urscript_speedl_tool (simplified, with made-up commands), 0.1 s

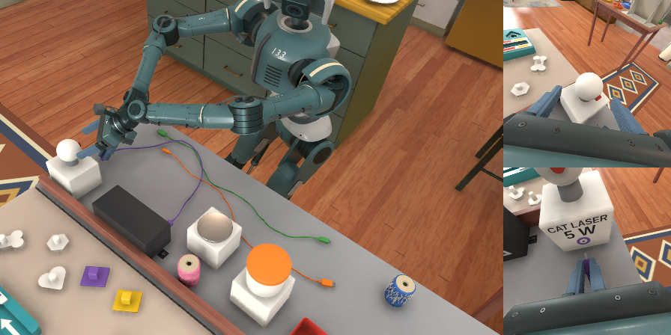R -363 1051 978, -44 71 -55, -78 0 62, 11. L -382 911 892, -81 57 -10, -12 0 99, 90. Base. Camera 1097, 8 73 68, 99 -12 0

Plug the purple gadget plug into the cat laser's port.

right: speedl(in_tool([0.007, 0.004, 0.008, 0.00, 0.00, 0.00]), a=5)
right: rq_move(254)
left: speedl(in_tool([0.000, 0.004, 0.025, 0.00, 0.00, 0.00]), a=5)
left: rq_move(45)
set_base([0.000, 0.000, 0.00])
